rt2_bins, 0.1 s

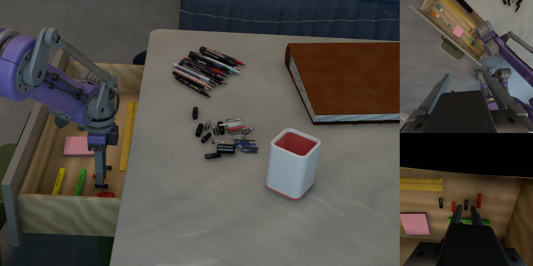R 534 144 37, 0 0 -100, -72 -69 0, 21. L 400 248 533, 0 0 -100, 0 -100 0, 80. Camera -150 -820 979, 59 57 -57, 72 -70 5

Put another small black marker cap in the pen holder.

0 128 128 124 128 128 128 189 128 128 128 128 128 128 0
